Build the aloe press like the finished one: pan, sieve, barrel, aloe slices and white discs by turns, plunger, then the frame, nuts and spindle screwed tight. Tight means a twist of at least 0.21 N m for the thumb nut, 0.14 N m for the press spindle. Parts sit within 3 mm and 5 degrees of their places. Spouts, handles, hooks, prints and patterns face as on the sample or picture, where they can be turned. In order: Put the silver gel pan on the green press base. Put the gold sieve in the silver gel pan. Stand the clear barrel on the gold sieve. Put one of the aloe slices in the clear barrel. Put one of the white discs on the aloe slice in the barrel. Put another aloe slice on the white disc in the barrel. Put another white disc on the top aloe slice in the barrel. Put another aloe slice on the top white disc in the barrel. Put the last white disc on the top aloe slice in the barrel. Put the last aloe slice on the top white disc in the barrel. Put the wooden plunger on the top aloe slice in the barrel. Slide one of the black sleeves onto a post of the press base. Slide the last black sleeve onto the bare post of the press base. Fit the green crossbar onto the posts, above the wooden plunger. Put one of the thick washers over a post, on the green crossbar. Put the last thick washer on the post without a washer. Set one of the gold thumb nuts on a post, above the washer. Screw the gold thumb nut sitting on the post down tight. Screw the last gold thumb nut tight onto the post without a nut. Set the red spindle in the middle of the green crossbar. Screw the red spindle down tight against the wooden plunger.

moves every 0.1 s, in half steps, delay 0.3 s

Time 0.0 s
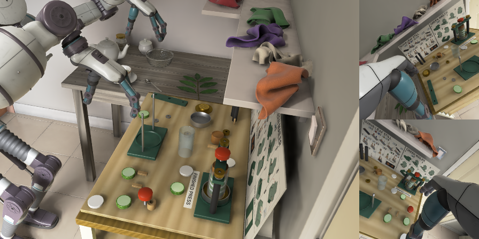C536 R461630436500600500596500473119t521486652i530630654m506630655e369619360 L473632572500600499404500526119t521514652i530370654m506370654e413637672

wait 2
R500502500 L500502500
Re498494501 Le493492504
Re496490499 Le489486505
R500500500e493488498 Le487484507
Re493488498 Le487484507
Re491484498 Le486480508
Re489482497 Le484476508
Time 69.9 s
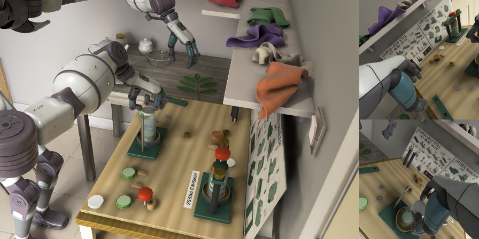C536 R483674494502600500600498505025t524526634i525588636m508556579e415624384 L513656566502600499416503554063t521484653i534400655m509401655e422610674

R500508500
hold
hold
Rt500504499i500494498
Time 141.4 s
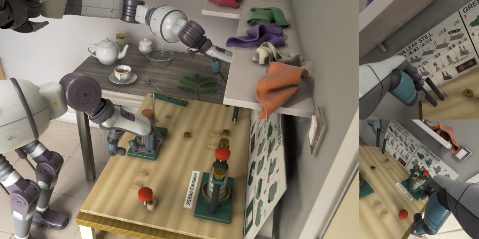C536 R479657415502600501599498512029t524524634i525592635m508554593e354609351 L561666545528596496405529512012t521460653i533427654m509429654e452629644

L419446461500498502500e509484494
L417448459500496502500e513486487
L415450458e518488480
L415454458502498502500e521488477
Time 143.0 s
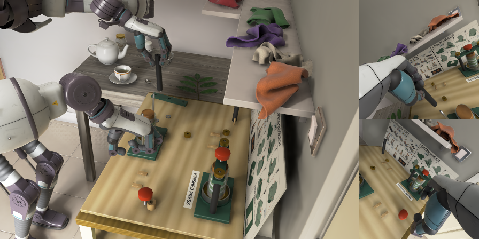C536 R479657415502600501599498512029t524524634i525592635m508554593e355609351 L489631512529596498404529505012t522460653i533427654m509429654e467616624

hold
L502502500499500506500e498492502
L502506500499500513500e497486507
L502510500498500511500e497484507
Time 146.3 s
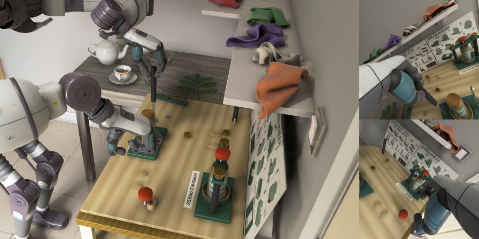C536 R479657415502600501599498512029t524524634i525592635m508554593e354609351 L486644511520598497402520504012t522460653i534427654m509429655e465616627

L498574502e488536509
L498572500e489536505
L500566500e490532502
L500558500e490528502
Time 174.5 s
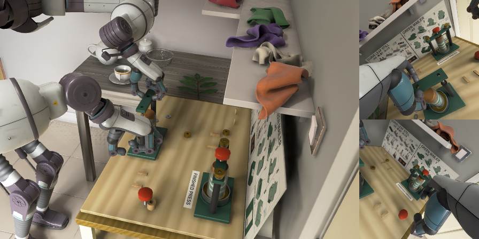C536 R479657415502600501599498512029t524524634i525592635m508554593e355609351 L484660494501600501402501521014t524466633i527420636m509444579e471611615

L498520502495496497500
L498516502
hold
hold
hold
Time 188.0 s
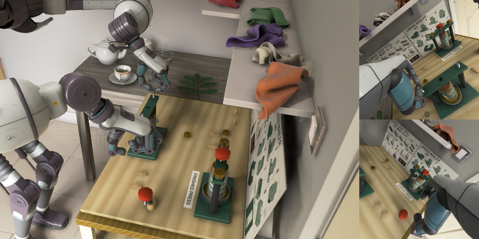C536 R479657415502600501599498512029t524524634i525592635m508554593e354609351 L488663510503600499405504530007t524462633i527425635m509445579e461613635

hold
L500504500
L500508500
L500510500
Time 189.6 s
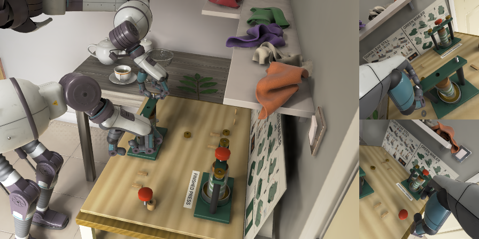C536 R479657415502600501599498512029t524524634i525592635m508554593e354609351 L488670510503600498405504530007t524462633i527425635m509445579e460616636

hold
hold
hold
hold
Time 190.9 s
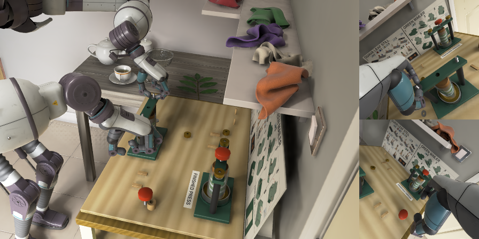C536 R479657415502600501599498512029t524524634i525592635m508554593e354609351 L488670510503600498405504530009t524464633i527424635m509445579e460616636

Lt500499500i500499500m500499506
L500494500m500499504
L500482500m500500502
L500474502m500500502
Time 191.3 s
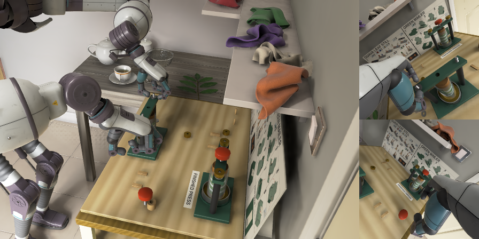C536 R479657415502600501599498512029t524524634i525592635m508554593e354609351 L488670510503600498405504530015t524467633i526417635m509446589e460616636

L501472506
L506482517
L512498536
L515518550
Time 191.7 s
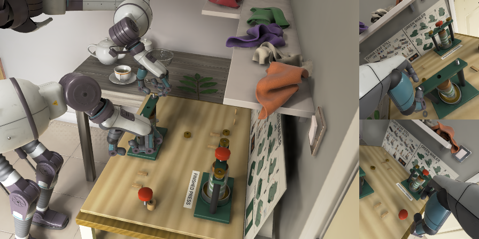C536 R479657415502600501599498512029t524524634i525592635m508554593e354609351 L488666511503600498405504530015t524466633i526417635m509446593e460615636

L514538554e462504550
L509558551
L501578543
L495592534
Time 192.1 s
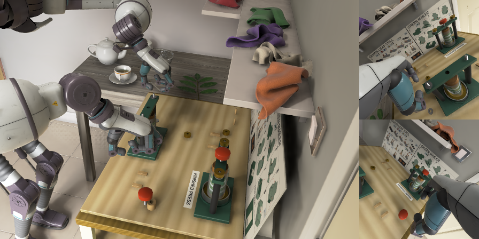C536 R479657415502600501599497512029t524524634i525592635m508554593e354609351 L490667519503600498405504530015t524466633i526417635m509446593e455614643

L494596526502502500500e477532517
L494594520e484528510
L495588515500500500500e487532505
L496574511e489530505
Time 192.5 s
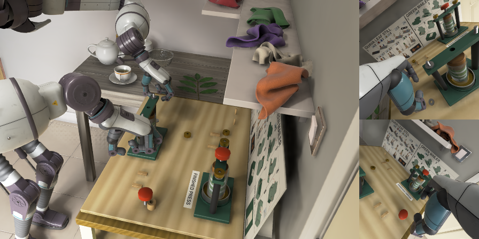C536 R479657415502600501599497512029t524524634i525592635m508554593e354609351 L490684528503600499405503530015t524466633i526417635m509446593e448619651

L497552507e492522502
L498530502e496512501
L498514500
hold
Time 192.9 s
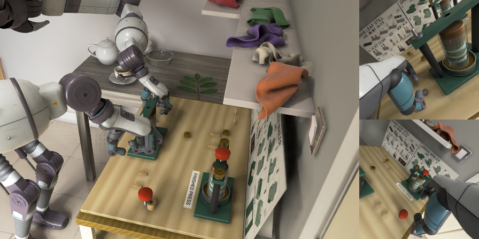C536 R479657415502600501599498512029t524524634i525592635m508554593e354609351 L489702531503600499405503530015t524466633i526417635m509446593e445626653

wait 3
L500500500
L500504500
L500510498
L500512498
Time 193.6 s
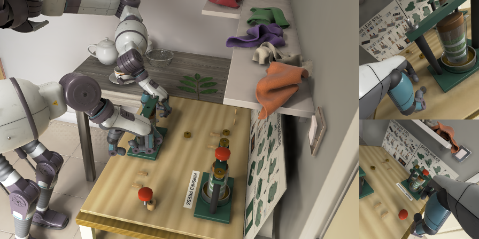C536 R479657415502600501599498512029t524524634i525592635m508554593e354609351 L489705531503600499405503530015t524466633i526417635m509446593e444628652

L500510498
L500510500
L500510500
L500510500
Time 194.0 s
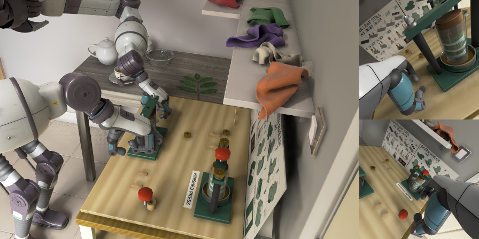C536 R479657415502600501599498512029t524524634i525592635m508554593e354609351 L489706531503600499405503530015t524466633i526417635m509446593e444628652

L500510500
L500510500
L500510500
L500510500
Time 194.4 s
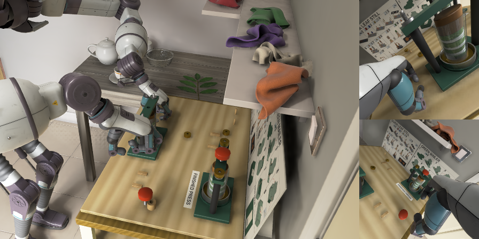C536 R479657415502600501599498512029t524524634i525592635m508554593e354609351 L489708530503600499405503530015t524466633i526417635m509446593e444630652

L500510500
L500510500
L500508500
L500500500
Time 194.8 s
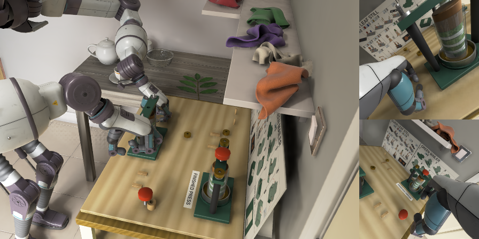C536 R479657415502600501599498512029t524524634i525592635m508554593e354609351 L489710530503600499405503530015t524466633i526417635m509446593e444631651

hold
hold
hold
hold
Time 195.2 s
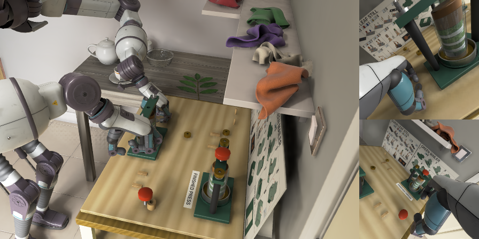C536 R479657415502600501599498512029t524524634i525592635m508554593e354609351 L489712530503600499405503530015t524466633i526417635m509446593e444631651

hold
Li500501500
Lt500496500i500504500
Li501505500
Lt500496500i501505500
Li501505500
Li500505500
Lt500503500i499500500
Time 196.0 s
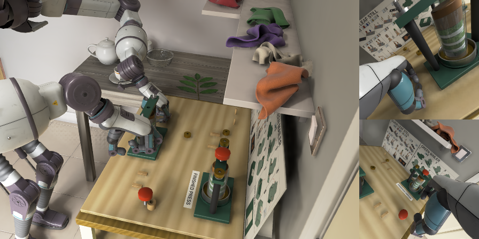C536 R479657415502600501599498512029t524524634i525592635m508554593e354609351 L489712530503600499405503530009t524463633i526421635m509446593e444631651

Lt500500499i500502499m500500499
L500502500t500495498i501506498m500501496
L500502500t500493497i501507497
Lm500500496
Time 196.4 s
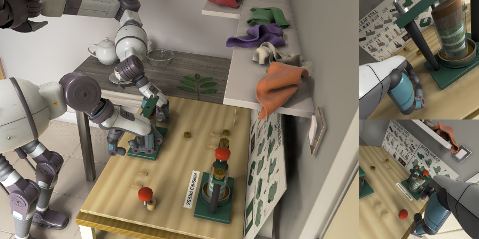C536 R479657415502600501599498512029t524524634i525592635m508554593e354609351 L489711530503600499405503530008t524463633i526424635m509446593e444631651

L500504500t500493498i501507497m500500496
Lm500500496
Lm500500496
L500502500
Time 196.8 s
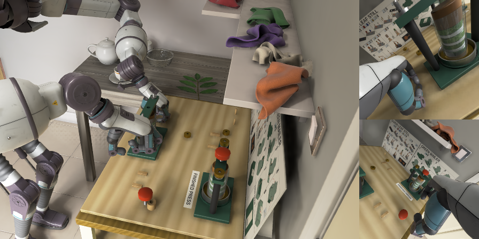C536 R479657415502600501599497512029t524524634i525592635m508554593e354609351 L489712530503600499405503530007t524463633i527425635m509446588e444631651

Lm500500496
hold
Lt501493497m500499497
hold
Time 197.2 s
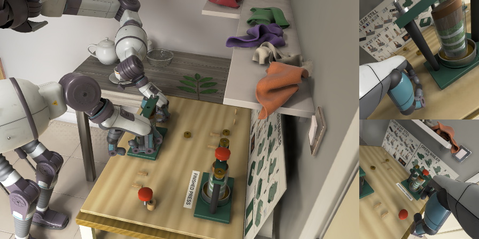C536 R479657415502600501599498512029t524524634i525592635m508554593e354609351 L489711530503600499405503530007t524462633i527425636m509446584e444631651

L500500500
L500492500m500499498
L500478500t500495498i501506497
L500454500t500497499i501504498
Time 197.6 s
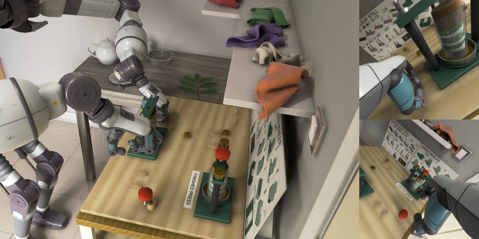C536 R479657415502600501599498512029t524524634i525592635m508554593e354609351 L489711530503600499405503530007t525462633i527425636m509445580e444631651

L498428498500502498500t499497499m500500501
L495410495500504500500m500500502e504458509
L495400495500504500500m500501503e506452507
L492396490m500500501e509454502
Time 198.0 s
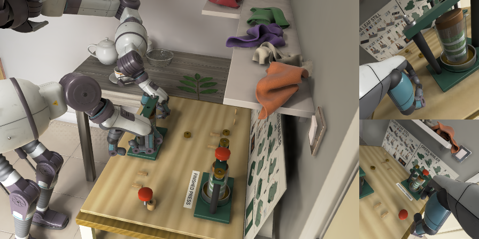C536 R479657415502600501599498512029t524524634i525592635m508554593e354609351 L489704530503600499405504530007t525462633i527425635m509444578e444630652

L488398484500504502500t501495498i501505498e513460495
L488400472500504502500m500500498e524464480
L484406458500504502500t501494498i501506498e534468470
L482416440500504500500t501493497i501507497m500500499e548470448
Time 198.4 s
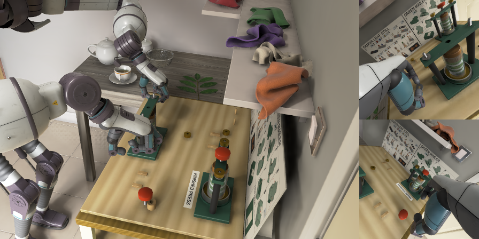C536 R479657415502600501599498512029t524524634i525592635m508554593e354609351 L487682529504600498406504533007t524462633i527426635m509445581e445620654

L483432426500504500500e558476430
L485450413t501492497i501508496e565486414
L486464403500504502500e566490401
L489478396e564494391
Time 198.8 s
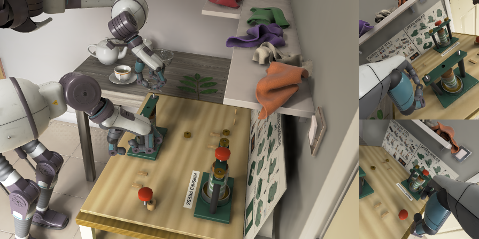C536 R479657415502600501599498512029t524524634i525592635m508554593e354609351 L484663518504600498407504536007t524462633i527426636m509445579e452613648

L491488395e557498389
L494494399t501493497i501506497e548502393
L495498407500500498500t501495498i501504498e538504397
L496502427e526504422
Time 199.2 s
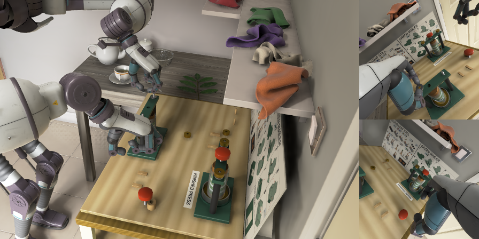C536 R479657415502600501599498512029t524524634i525592635m508554593e355609351 L481656497502600498407503538007t524462634i527426635m509445579e466611627

L497502449m500500501e515504449
L498500474i501505498
L498502492
L500500500m500500499
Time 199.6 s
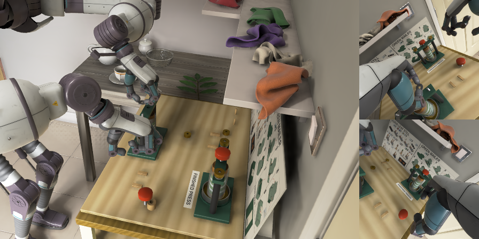C536 R479657415502600501599498512029t524524634i525592635m508554593e355609351 L480656480503600499407503538007t524462634i527426636m509445579e474611605

hold
hold
L504512501
L507526503
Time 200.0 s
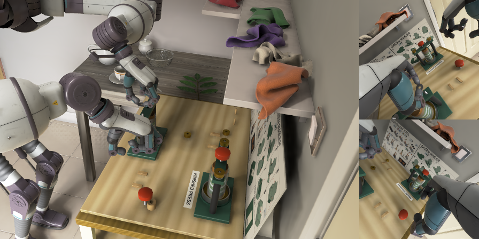C536 R479657415502600501599498512029t524524634i525592635m508554593e354609351 L480656477503600498407504538007t524462634i527426636m509445579e475611602

L507536503
L502536502
L500526502
L500510500
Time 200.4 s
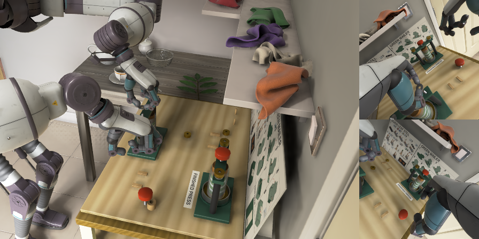C536 R479657415502600501599497512029t524524634i525592635m508554593e354609351 L480659477503600498407504538007t524462634i527426636m509445579e475613602

hold
hold
hold
L500504502
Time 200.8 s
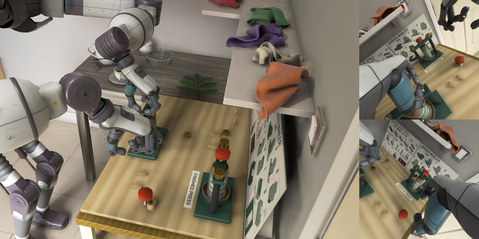C536 R479657415502600501599498512029t524524634i525592635m508554593e354609351 L481664477503600498407504538007t524462634i527426636m509445579e475617603

L500506502
L498508500e500498502
L498510500
L500510500
L500510500
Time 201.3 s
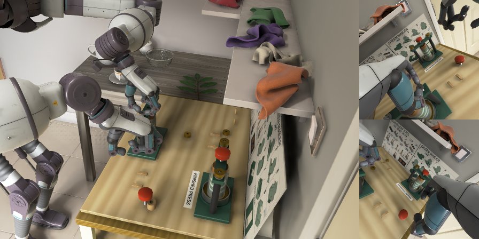C536 R479657415502600501599498512029t524524634i525592635m508554593e354609351 L481665477503600498407504538007t524462634i527426636m509445579e474617603

L500510500
L500510500
L500508500
L500508500
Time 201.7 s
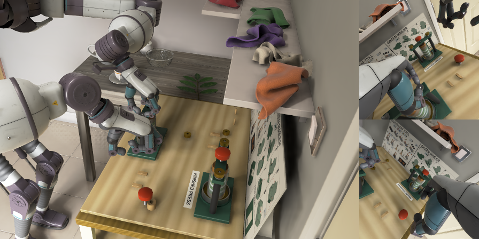C536 R479657415502600501599498512029t524524634i525592635m508554593e354609351 L481667477503600498407504538007t524462634i527426636m509445579e474617603

L500510500
L500510500
Lt501494498i500505498
L500500500t501493498
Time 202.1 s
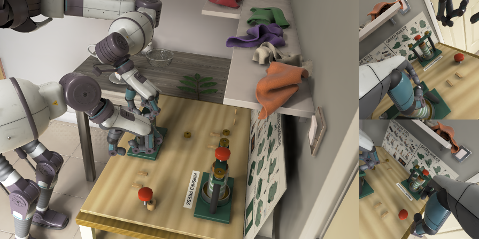C536 R479657415502600501599498512029t524524634i525592635m508554593e354609351 L481669477503600498407504538007t524462634i527426636m509445579e474619603

hold
Li501506497
hold
hold
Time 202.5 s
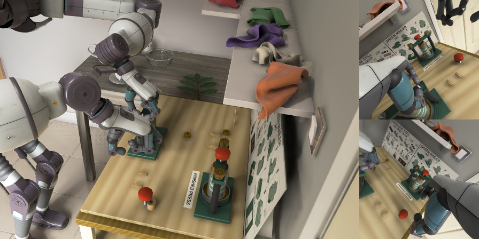C536 R479657415502600501599497512029t524524634i525592635m508554593e354609351 L480669477503600498407504538007t524462633i527426636m509445579e474619603

hold
Lt501496498i501504498
Lt500499500i500501500
Lt500501500i500499500
hold
Lt500502500i500498500
Lt500502500
Lt500505500i499495500
Lt500507501i498489500m500501506
Lt500509501i498485499m500500507
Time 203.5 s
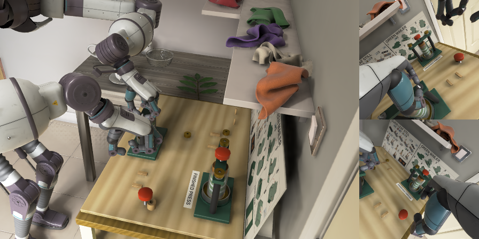C536 R479657415502600501599498512029t524524634i525592635m508554593e354609351 L481669477503600498407504538009t524464634i527425636m509445579e474619603

Lt500505500m500500507
Lt500502499i500497499m500500507
Lt500499499i500502500m500501506
L500494500m500500505
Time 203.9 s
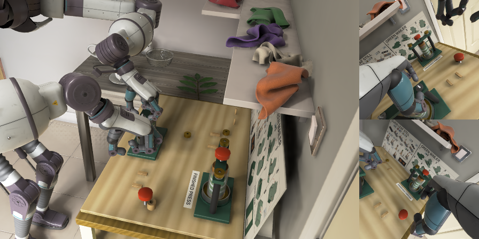C536 R479657415502600501599498512029t524524634i525592635m508554593e354609351 L481669477503600498407504538021t524471634i525414636m509445584e474619603

L500480500t500499500
L504470501500502500500i500501500
L512470506500506500500
L527478512500512500500
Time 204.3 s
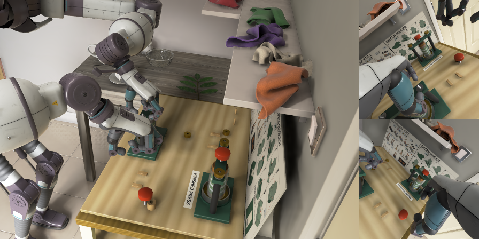C536 R479657415502600501599498512029t524524634i525592635m508554593e354609351 L481669477503600498407504538023t524472633i525412635m509446592e474619603

L553490525500520502500
L575502534500528502500e478488568
L589516541498534502500e474492574
L592530545498536500500e472502568
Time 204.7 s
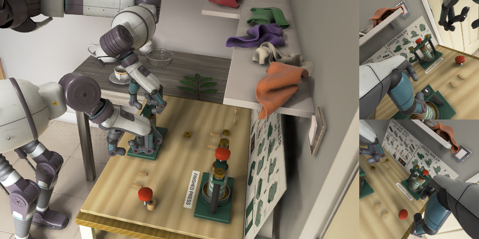C536 R479657415502600501599497512029t524524634i525592635m508554593e354609351 L485663479503600498410504544022t524471633i525412635m509445593e474616606

L586546546498538500500e472510560
L578558546498538500500
L569570544498536500500
L557580545500536500500
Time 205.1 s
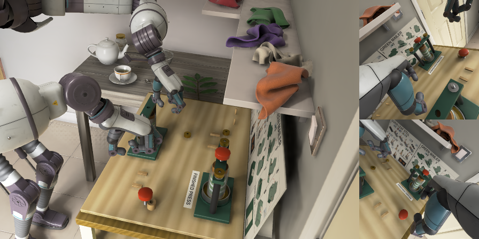C536 R479657415502600501599497512029t524524634i525592635m508554593e354609351 L503667488502600498424502565022t524471633i525412635m509445593e469615620

L547586543500538500500
L538590541500536500500e489524513
L528586535498532500500
L517574529500528500500
